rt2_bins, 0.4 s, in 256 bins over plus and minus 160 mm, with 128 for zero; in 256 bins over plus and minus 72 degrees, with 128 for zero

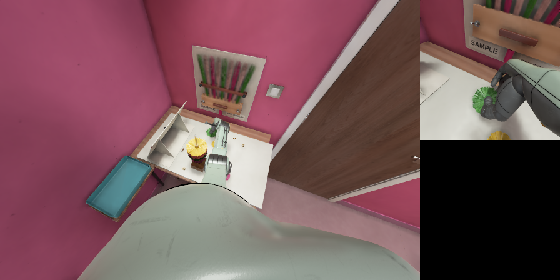R 794 -206 77, 21 33 -92, 85 -52 0, 19, tips 22 30 128, 23 83 130, 8 52 89, -14 49 79. Base. Head -14 55. Camera 100 -18 949, 56 -14 -82, -24 -97 0

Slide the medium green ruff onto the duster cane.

0 128 128 102 128 128 128 214 128 128 128 128 128 128 128 128 128 128 128 128 128 128 128 128 128
